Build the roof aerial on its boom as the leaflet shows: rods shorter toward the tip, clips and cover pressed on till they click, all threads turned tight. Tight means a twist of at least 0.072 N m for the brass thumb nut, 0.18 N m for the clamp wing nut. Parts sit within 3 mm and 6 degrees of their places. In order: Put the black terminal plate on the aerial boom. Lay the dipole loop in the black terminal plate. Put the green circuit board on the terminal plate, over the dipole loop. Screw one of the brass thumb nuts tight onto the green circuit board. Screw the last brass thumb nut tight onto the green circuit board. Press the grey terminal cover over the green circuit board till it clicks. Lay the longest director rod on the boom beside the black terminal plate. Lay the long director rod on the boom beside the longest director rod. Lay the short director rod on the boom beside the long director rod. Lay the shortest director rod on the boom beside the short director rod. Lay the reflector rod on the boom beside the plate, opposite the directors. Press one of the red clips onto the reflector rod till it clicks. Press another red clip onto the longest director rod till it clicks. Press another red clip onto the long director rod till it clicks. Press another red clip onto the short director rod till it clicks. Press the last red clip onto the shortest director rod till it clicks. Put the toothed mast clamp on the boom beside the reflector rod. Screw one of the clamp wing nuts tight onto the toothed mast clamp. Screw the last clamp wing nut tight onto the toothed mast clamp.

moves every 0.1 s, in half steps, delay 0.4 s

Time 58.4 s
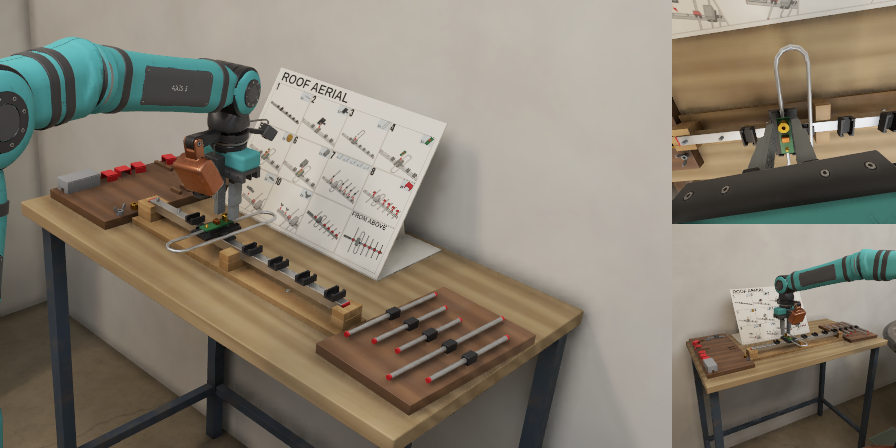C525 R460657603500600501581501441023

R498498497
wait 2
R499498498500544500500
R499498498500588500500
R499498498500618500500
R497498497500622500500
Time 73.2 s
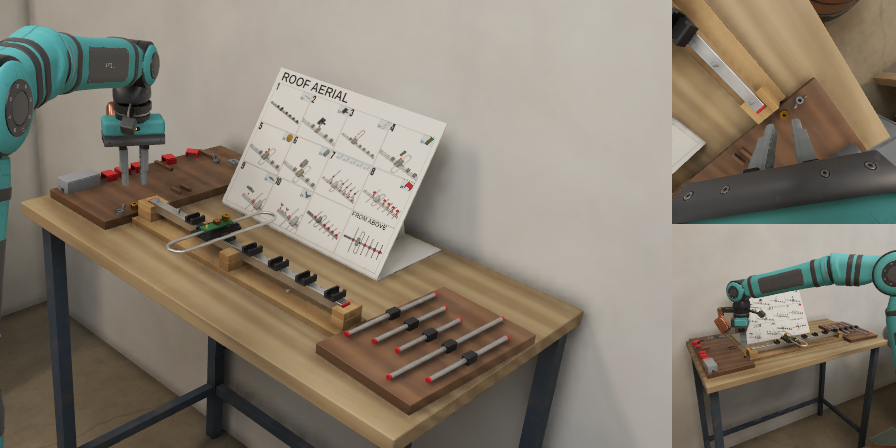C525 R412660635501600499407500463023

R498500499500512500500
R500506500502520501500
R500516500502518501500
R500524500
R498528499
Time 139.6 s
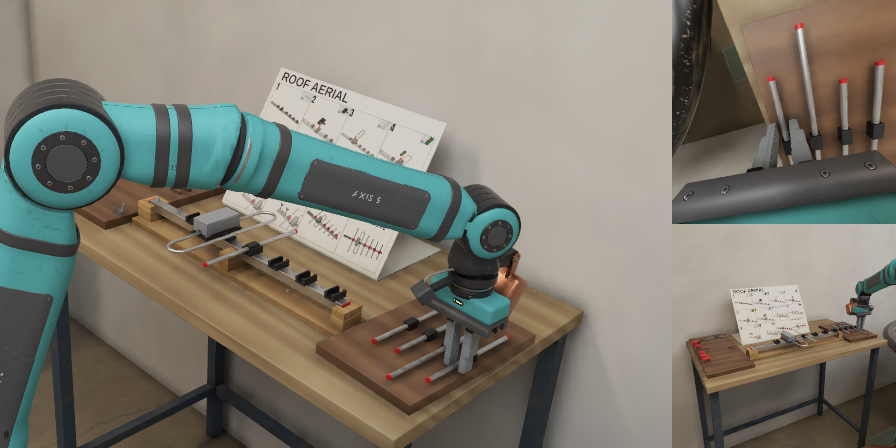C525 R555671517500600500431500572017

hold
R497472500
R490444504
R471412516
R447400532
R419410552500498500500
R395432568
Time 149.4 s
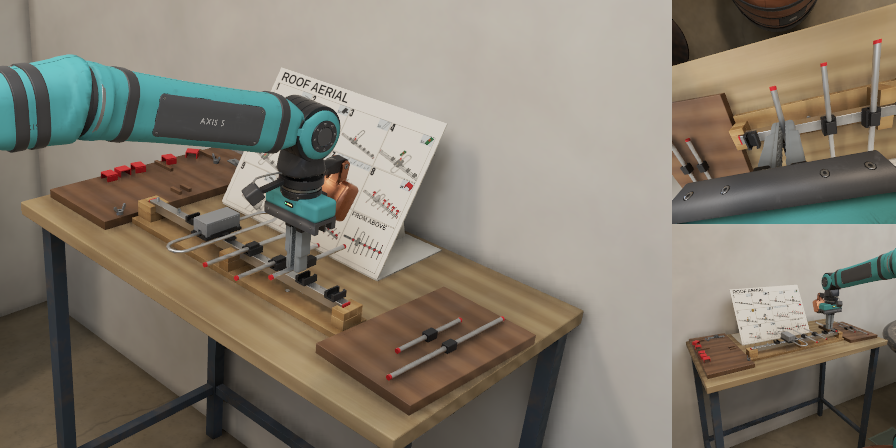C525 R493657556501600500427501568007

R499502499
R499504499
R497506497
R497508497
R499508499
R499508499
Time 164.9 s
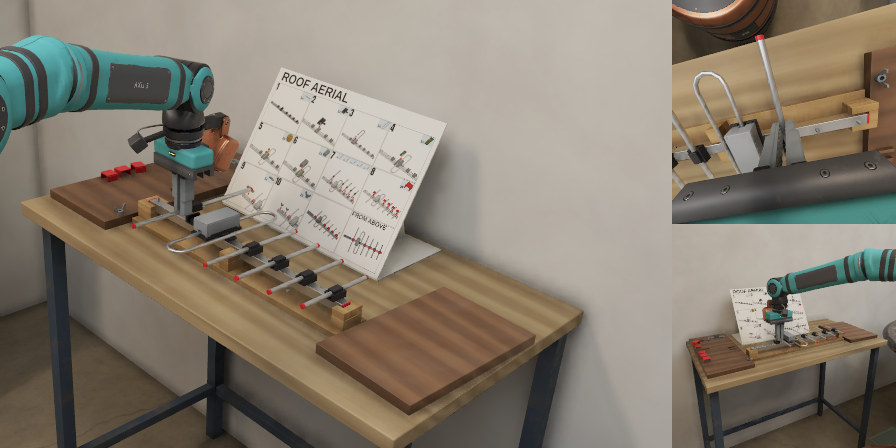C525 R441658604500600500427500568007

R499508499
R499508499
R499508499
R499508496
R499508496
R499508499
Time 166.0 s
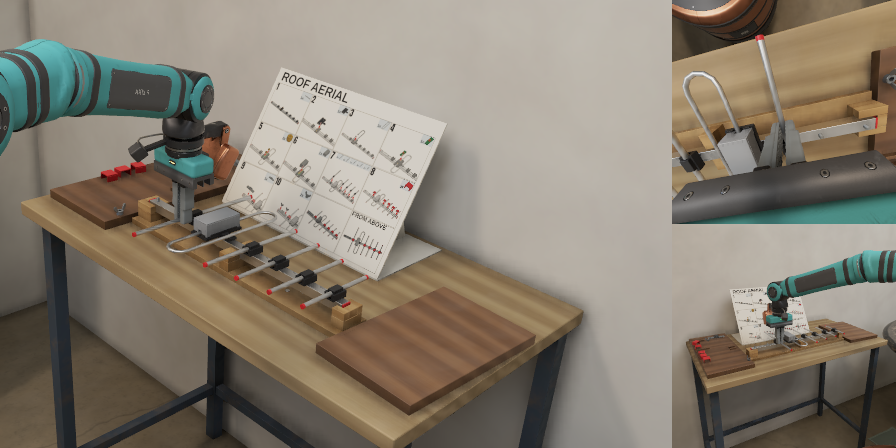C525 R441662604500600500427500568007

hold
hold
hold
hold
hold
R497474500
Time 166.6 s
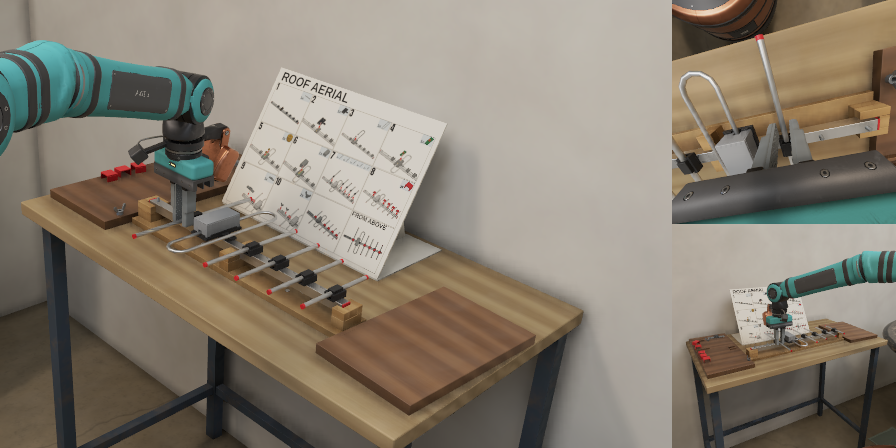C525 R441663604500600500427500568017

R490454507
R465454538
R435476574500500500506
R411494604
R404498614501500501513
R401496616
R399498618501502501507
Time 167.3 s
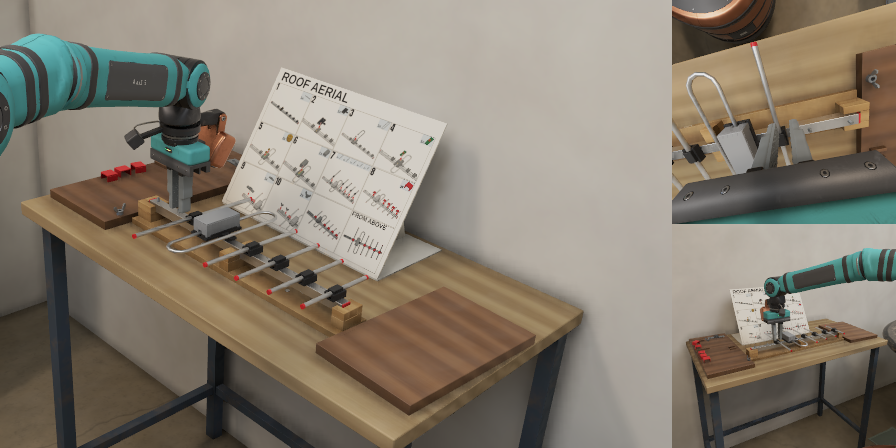C525 R437657608500600500427500568017

R399498618
R401498620
R404498620
R409500622
R420510614
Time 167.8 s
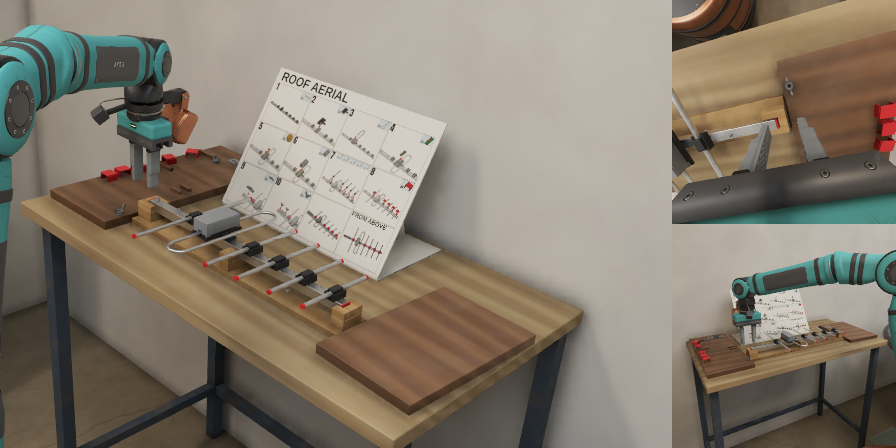C525 R416657635500600500427500568038

R435522600
R458536564501502501500
R481542529
R494530505
hold
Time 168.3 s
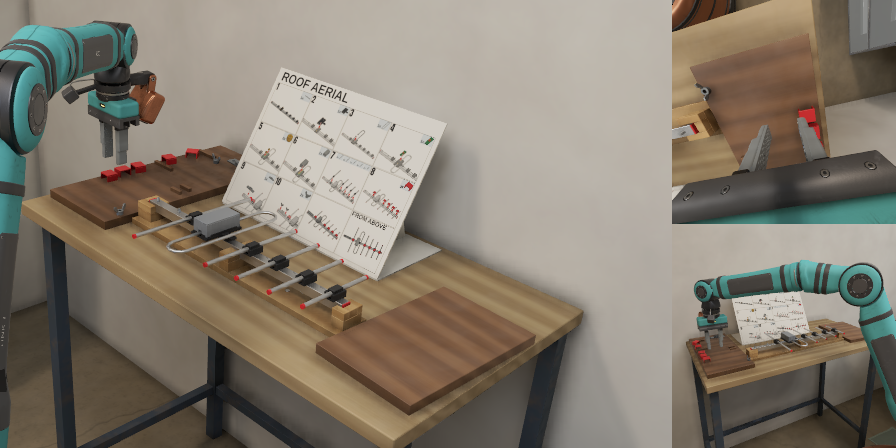C525 R396658662500600499427500569038

hold
hold
R500508497501500499500
R500518497501502499500
R499524499
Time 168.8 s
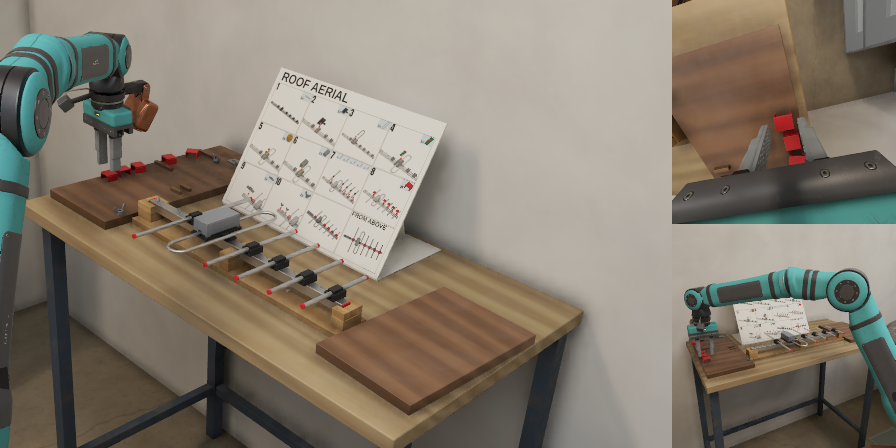C525 R392665668499600500428500569038

R499520499
R499512499
hold
hold
R499496499500500500477
hold
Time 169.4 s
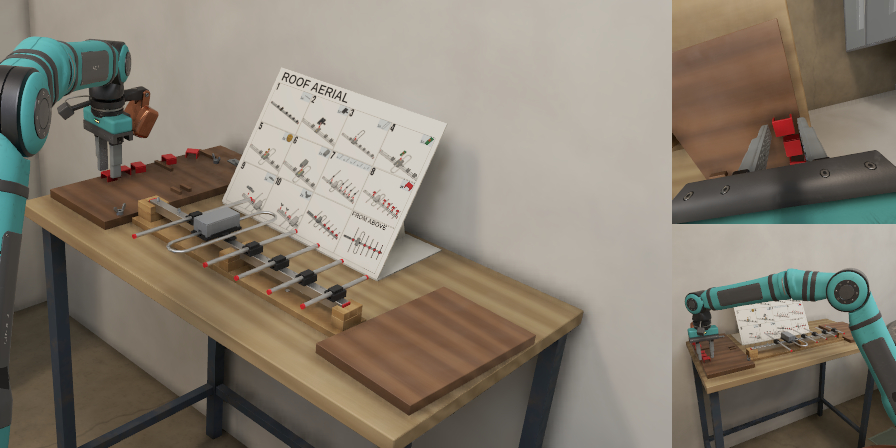C525 R392669668500600500428500570038

hold
hold
hold
hold
R500472494
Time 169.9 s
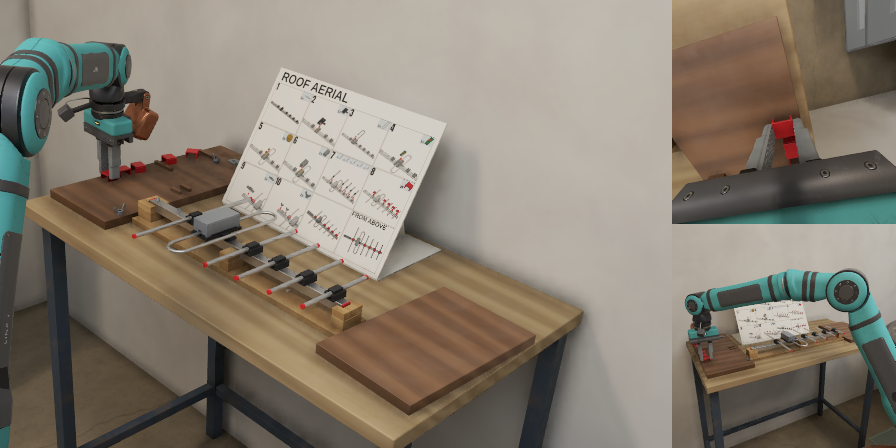C525 R392670668500600500428500570027

R507446487
R527424465
R550422440
R576434415500498500500
R590454398
R598476388499498499500
R600488388
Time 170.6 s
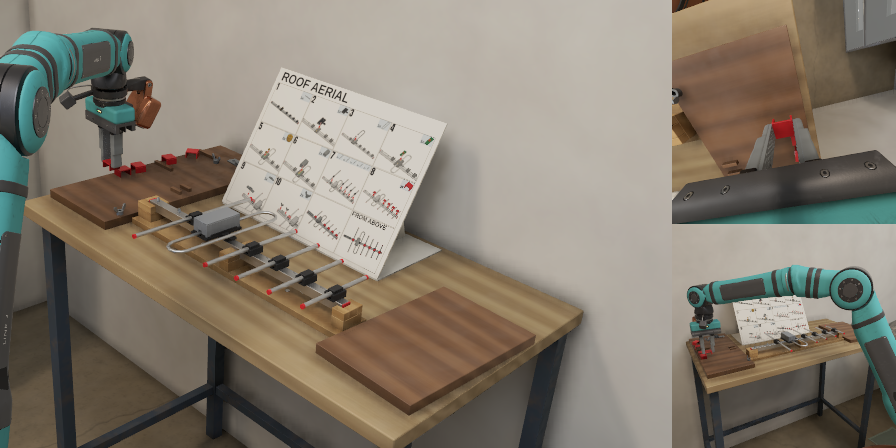C525 R395661665500600500428500570026

R602494386
R602496387500498497500
R600498385
R599498387
R593500394499498499500
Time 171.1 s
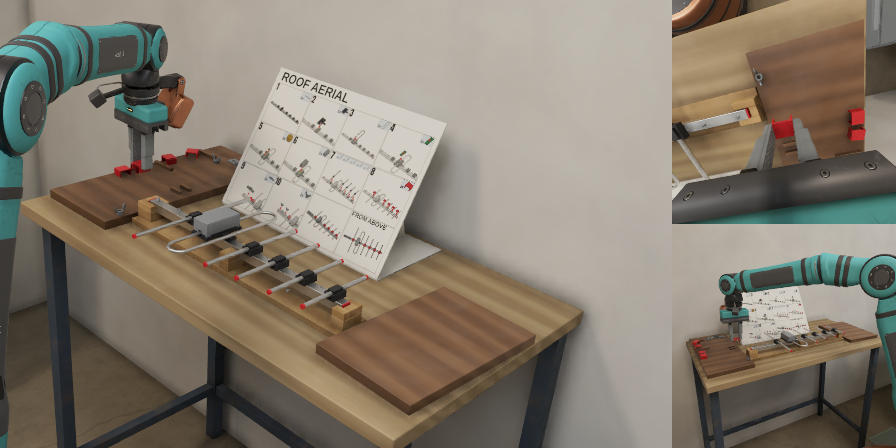C525 R416653642500600500428499569026

R582504407
R559512431
R539516456
R518512478
hold
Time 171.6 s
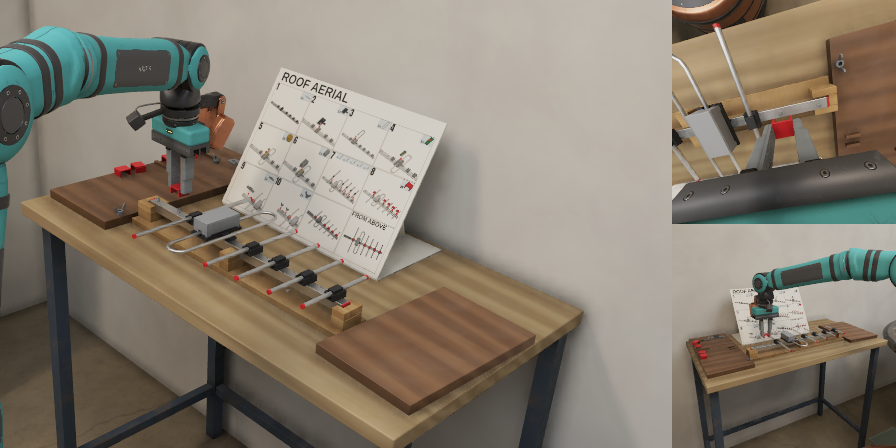C525 R439653617500600501427499568026

R499500496
hold
hold
R499498499
R499500499
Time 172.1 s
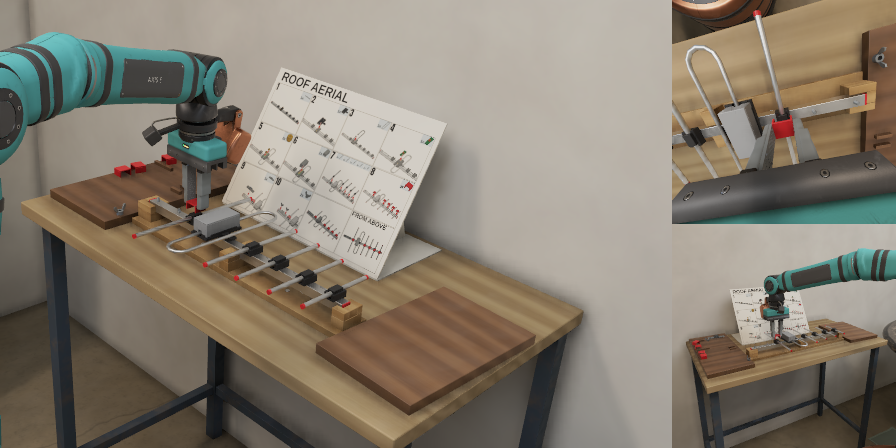C525 R446656609501600500426500568026

R499504499
R497506497
R497508497
R497508497
R499508499
R499508499
R499510499
R499510499
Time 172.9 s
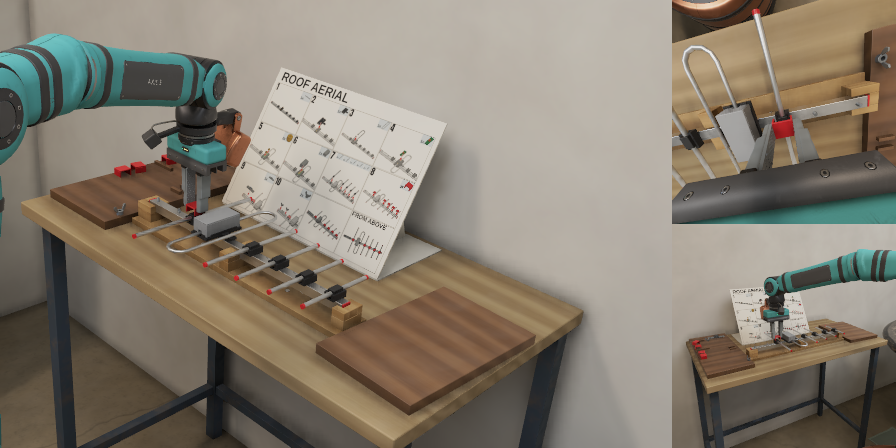C525 R445658609500600500426500568026

R499510499
R499508499
R499512499
R499516499
R499518499
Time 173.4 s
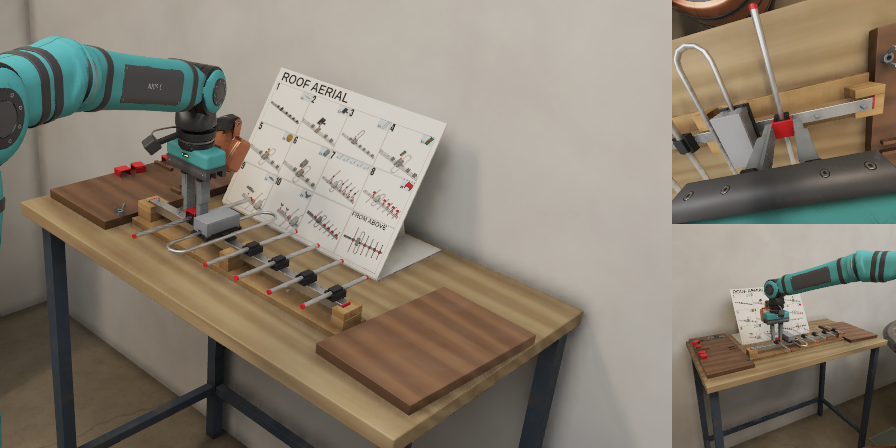C525 R445660610501600500426500568026

R499518499
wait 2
R499510499
R499504499
R499500499
R497496497
hold
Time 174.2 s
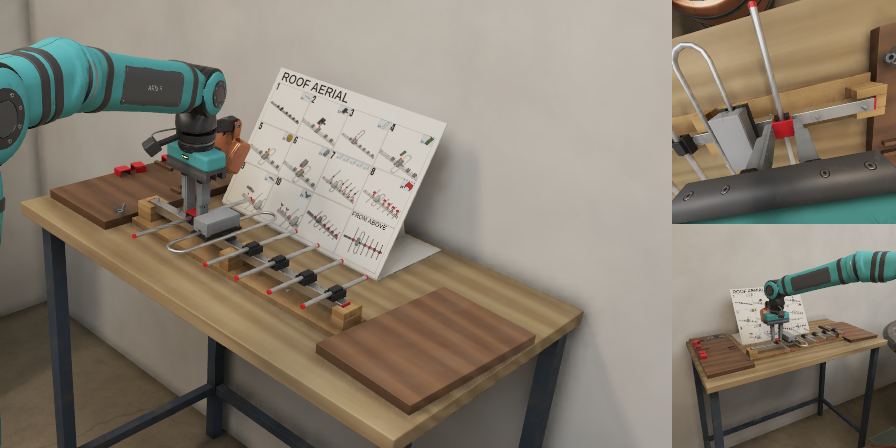C525 R445661609500600500426500568026

R497494497
hold
hold
R500494497500500500510
R500496497500500500509
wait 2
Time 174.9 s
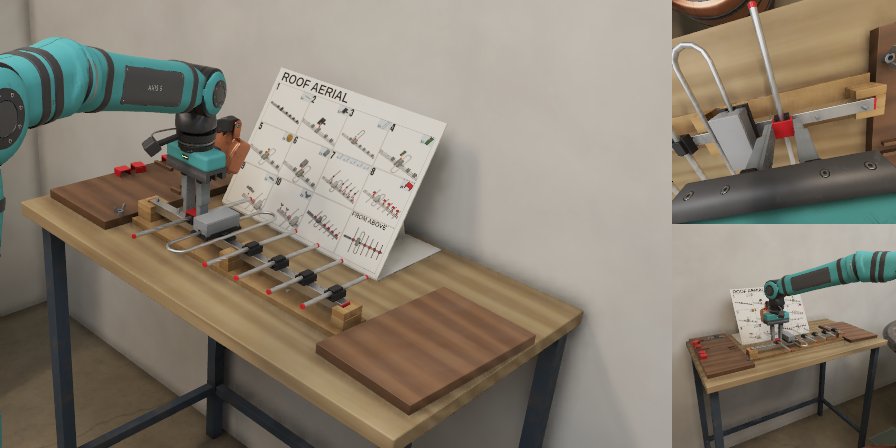C525 R445661610500600500426500568026

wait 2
R494474503
R488452514
R469438543500502500500
R449444571500504500500
R431462599500506500500
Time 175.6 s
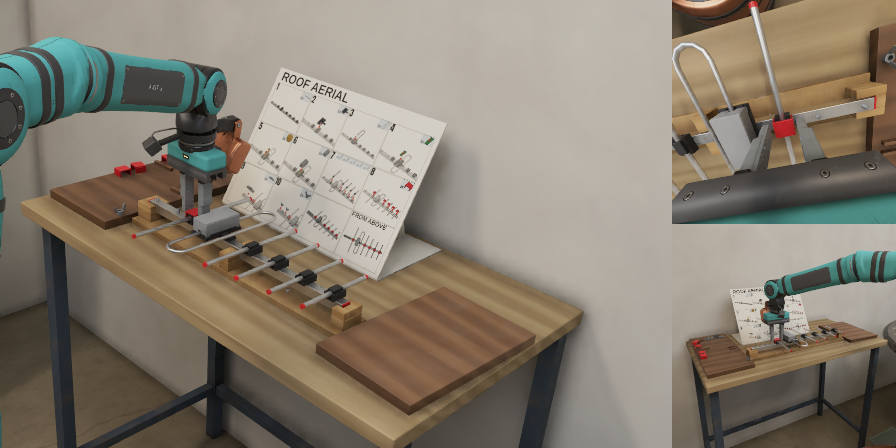C525 R445661609500600500426500568035

R421476612500508500500
R418488617500508500500
R418494620500508500503
R420498621501508501500
R424498624501510501500
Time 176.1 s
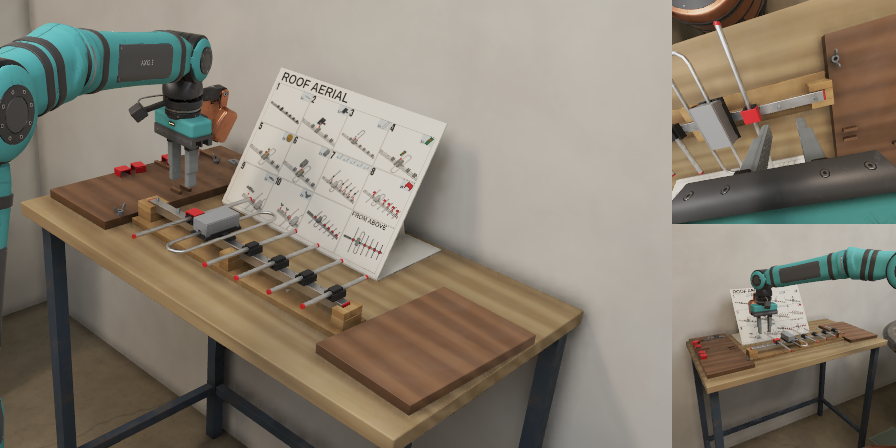C525 R436650624500600500428500570035

R427498627501510501500
R431500629500510500500
R437510629500508500500
R444524623502508501500
R455548601502506501500
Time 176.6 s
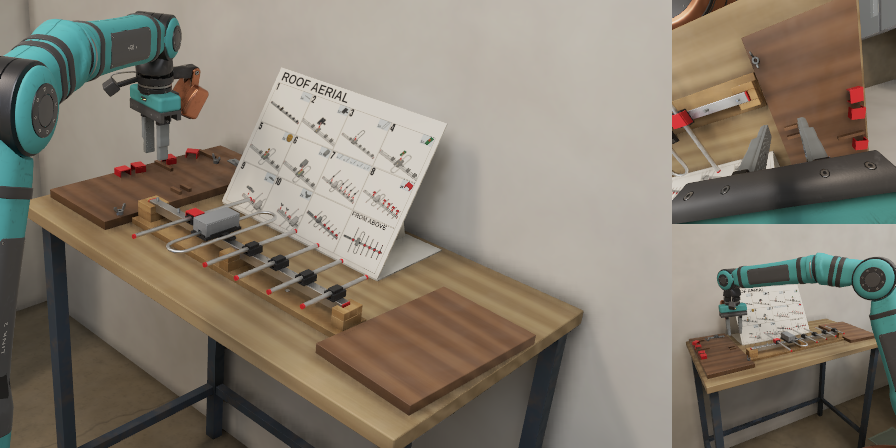C525 R418649652500600500433501574038

R469566573
R482568539503502500500
R490556515
R497532500
hold
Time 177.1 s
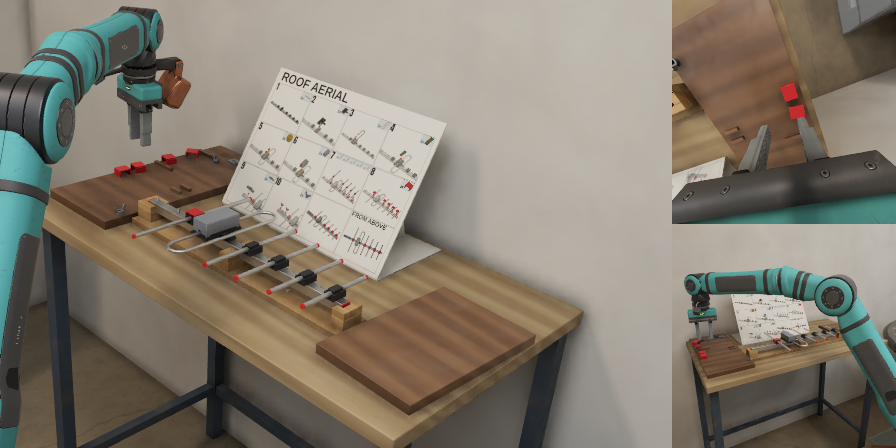C525 R405655679500600499438501578038

hold
hold
R498508499500502500500
R497518500499504502500
R497524500
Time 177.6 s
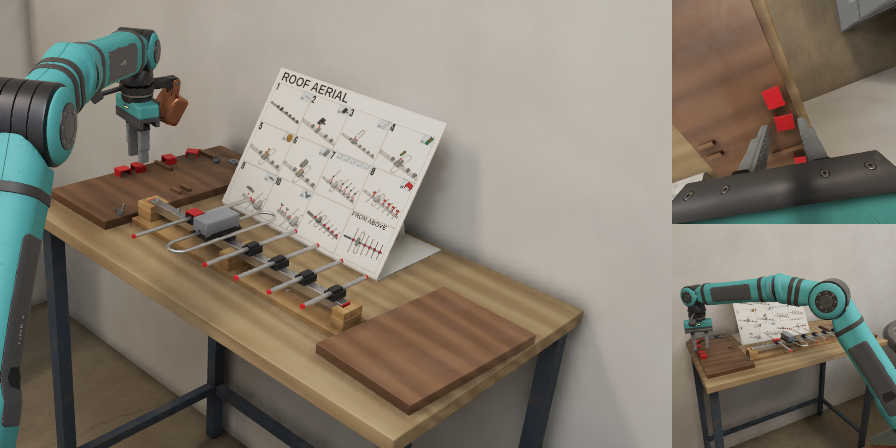C525 R404665683500600500438500579038

R498520499
hold
hold
hold
R498498499500500500477
hold
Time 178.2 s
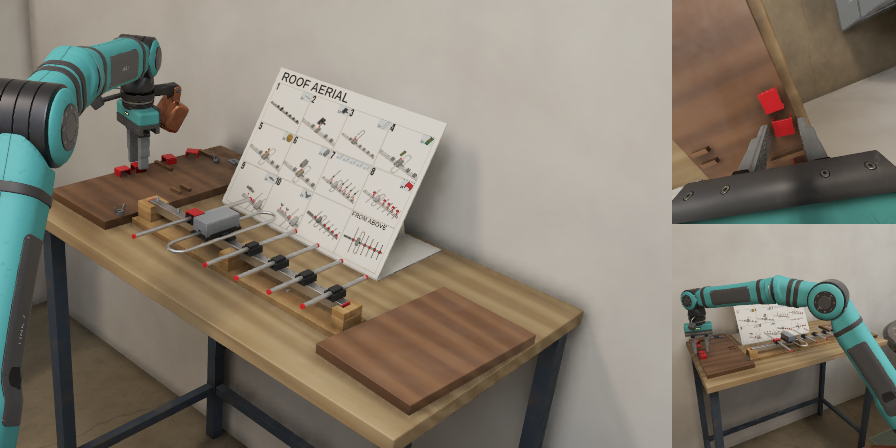C525 R404669683500600499440500580038

hold
hold
hold
hold
R498472496
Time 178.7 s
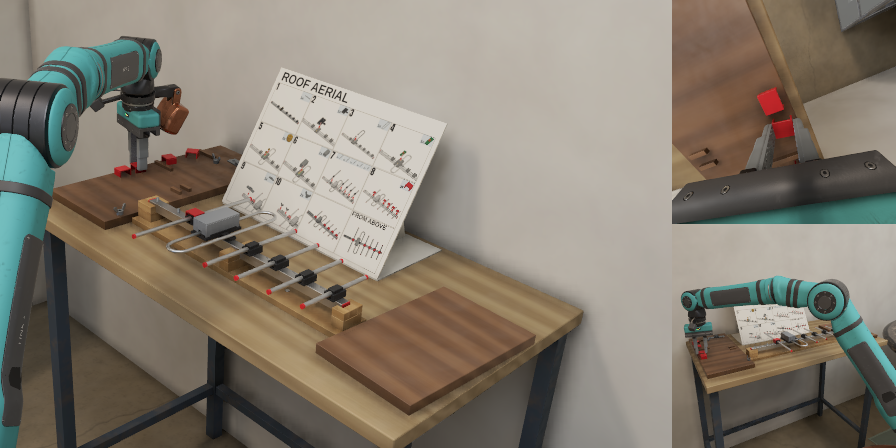C525 R404669683500600500440500580027

R502446491
R511412478
R526398459501498498500
R545402434500496500500
R562420409500494500500
R574446391500494500500
R580468382498494499500
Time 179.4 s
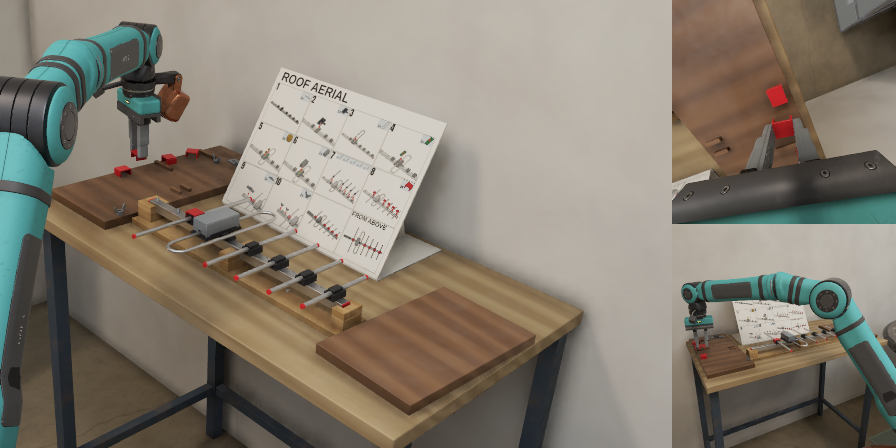C525 R405659681500600500440500580026

R582484379498494499500
R584494378498494499500
R584496377501494498500
R584496377501492498500
R582496378500492497500
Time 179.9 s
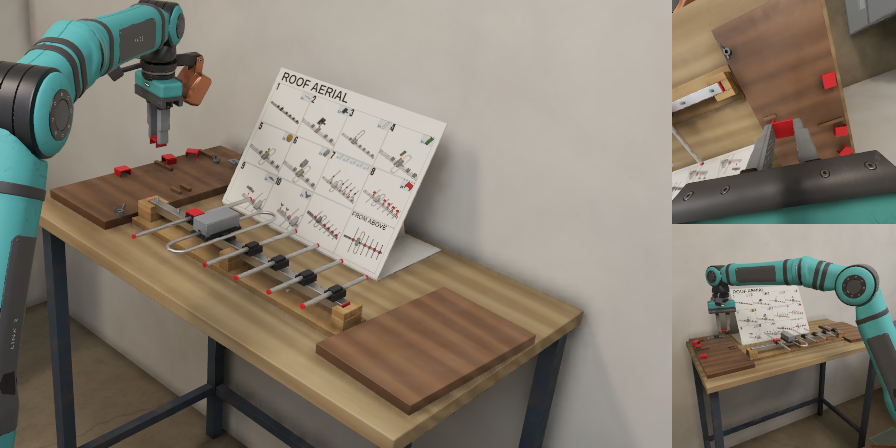C525 R421646659500600500436500577026

R582496378499492499500
R582498378499494499500
R584498376500494500500
R582498377499494499500
R583498377500494497500
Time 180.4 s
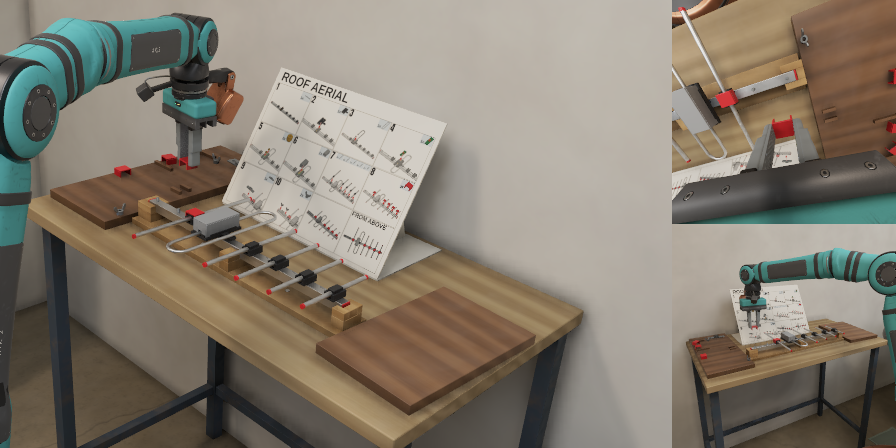C525 R440646632500600500432500573026

R583502380500494497500
R581510380499494499500
R574524392499496499500
R560536410
R540544440
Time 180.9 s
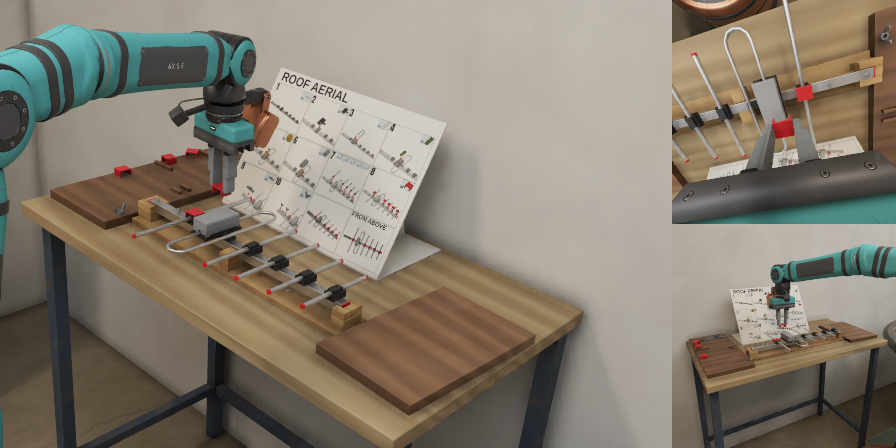C525 R459646604500600501429500570026

R519542468
R506528489
R502512496
hold
hold
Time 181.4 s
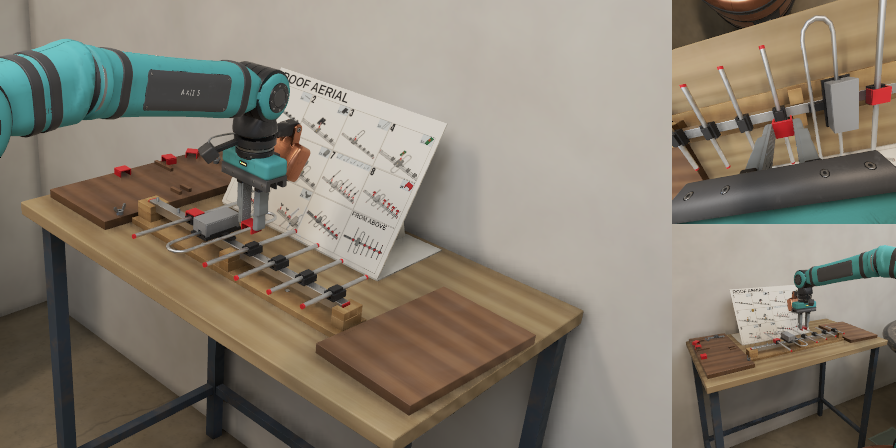C525 R473653584500600500427500568026

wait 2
R496500498500498500500
R496502498
R496506498
R499508499
R499510499
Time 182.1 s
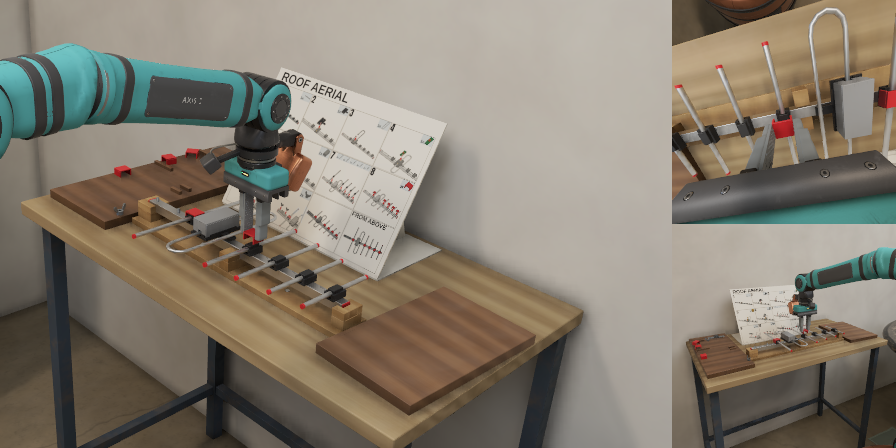C525 R474656583501600500427500568026

R499510499
R499510499
R499508496
R499508496
R499508499
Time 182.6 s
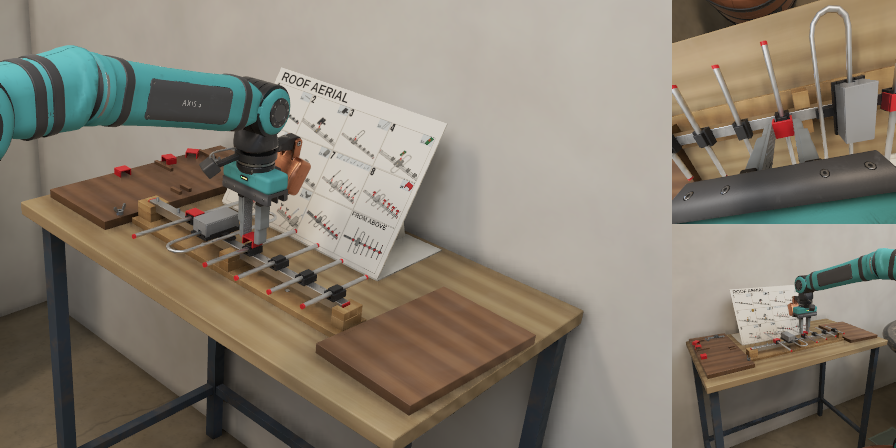C525 R474658583501600500426500568026

R499508499
R499510499
R499514499
R499518499
hold
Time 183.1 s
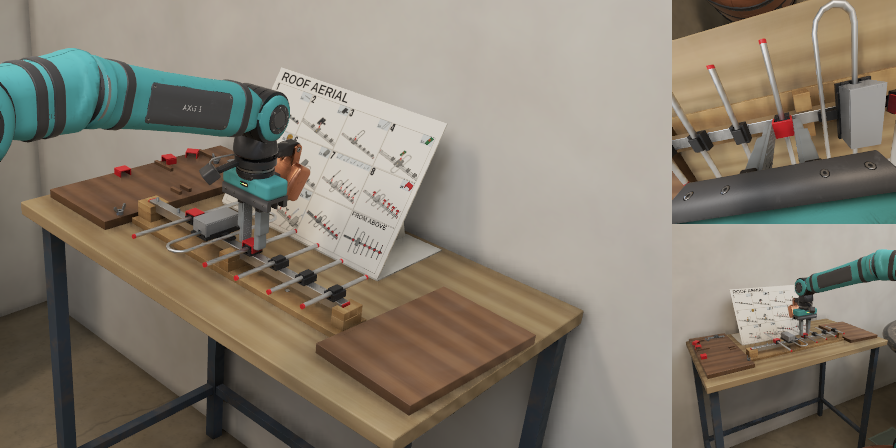C525 R474660583501600500426501568026

hold
R499510499
R499502499
R499498499
R497494497
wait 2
